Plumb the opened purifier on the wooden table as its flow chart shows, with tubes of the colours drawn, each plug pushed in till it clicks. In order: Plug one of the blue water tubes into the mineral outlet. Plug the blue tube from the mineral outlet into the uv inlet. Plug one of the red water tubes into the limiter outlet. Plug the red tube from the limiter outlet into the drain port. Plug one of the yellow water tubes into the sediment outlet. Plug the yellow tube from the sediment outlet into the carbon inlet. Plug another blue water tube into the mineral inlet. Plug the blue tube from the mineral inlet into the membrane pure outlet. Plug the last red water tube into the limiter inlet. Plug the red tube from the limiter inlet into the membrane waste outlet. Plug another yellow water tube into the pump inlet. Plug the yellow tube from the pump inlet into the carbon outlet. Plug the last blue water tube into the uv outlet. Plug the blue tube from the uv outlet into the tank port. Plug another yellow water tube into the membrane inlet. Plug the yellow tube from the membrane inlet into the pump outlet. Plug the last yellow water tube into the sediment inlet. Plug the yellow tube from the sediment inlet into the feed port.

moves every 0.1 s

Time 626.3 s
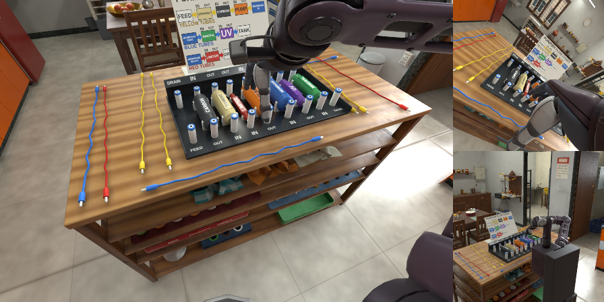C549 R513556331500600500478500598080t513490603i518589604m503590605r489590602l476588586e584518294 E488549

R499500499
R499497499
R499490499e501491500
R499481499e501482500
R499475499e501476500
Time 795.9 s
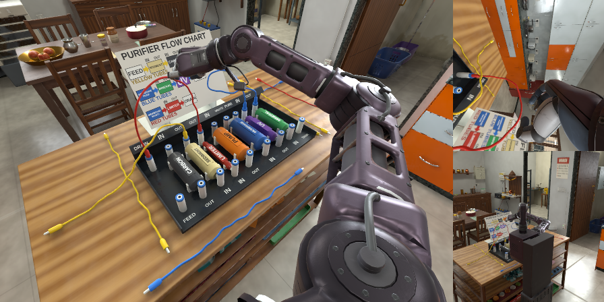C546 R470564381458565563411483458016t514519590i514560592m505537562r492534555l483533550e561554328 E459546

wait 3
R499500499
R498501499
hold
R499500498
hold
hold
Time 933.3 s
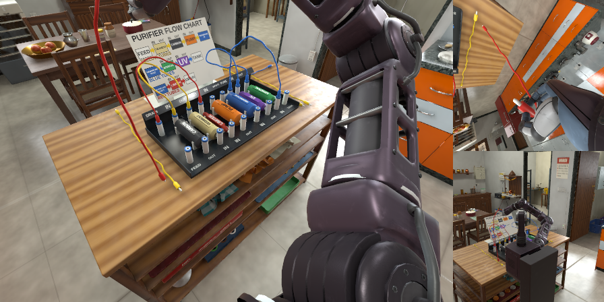C546 R461515355434518573445555437003t515527590i516548591m505538553r492536547l482535542e554531327 E459546

R469499493500502500500
R465499497500502501500
R463499500501503501500e473488504
R460500504501503500500e469487503
R459499507500503500500e466489502
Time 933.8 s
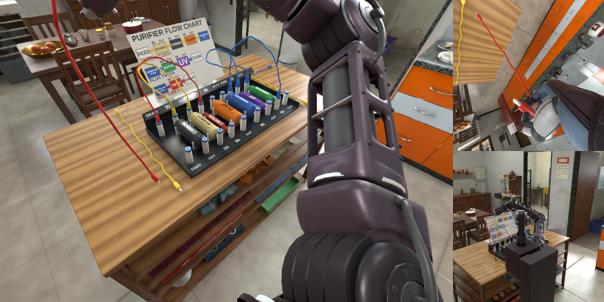C546 R442516355437518576442555439003t515527590i516548591m505538553r492536547l482535542e540525330 E459546

R460499511500503500500
R462499514
R466499517501502501500t504520490i504481485
R470499519501503501500
R475499519
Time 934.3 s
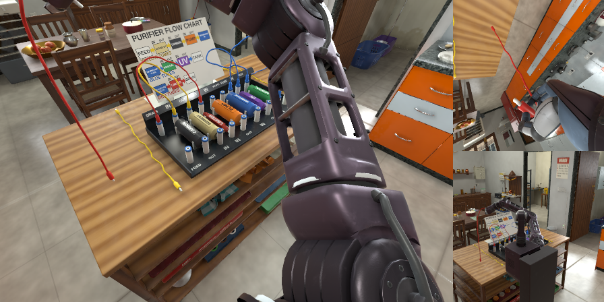C546 R424515364441518578440555442003t515527590i516548591m505538553r492536547l482535542e521522330 E459546

R478499518500502500500
R482499517
R485499515
R488498512501501501500
R491498508
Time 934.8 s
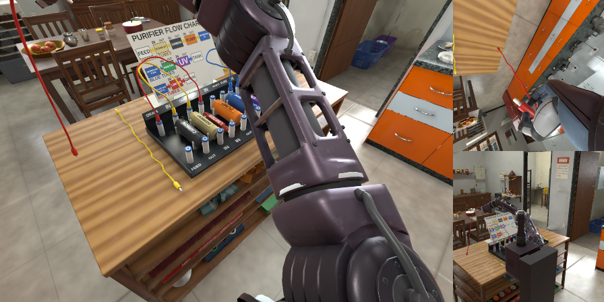C546 R416515373442518579439554443003t515527590i516548591m505538553r492536547l482535542e508522328 E459546

R495501503
R499504500
R501509500500501500500e506502502
R502513501
R502518500
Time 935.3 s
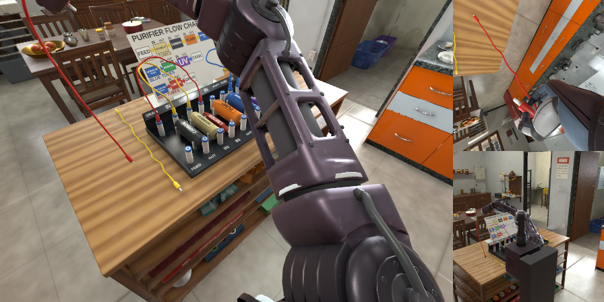C546 R415520375443518580438554444003t515527590i516548591m505538553r492536547l482535542e508523328 E459546

R504523501
R507527502
R512529504
R518532506
R524533508
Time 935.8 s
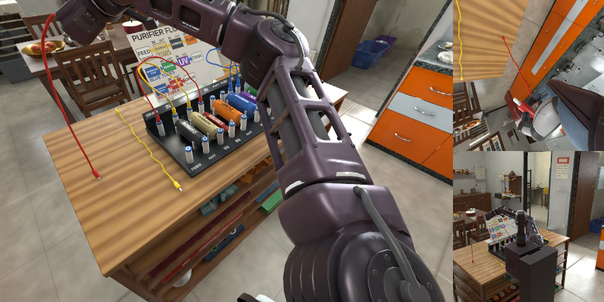C546 R422535378443518580438554444003t516527590i516548591m505538553r492536547l482535542e517532333 E459546

R530534510e533519507
R535533513e537518504
R539531515e537518502
R541528516
R543527518
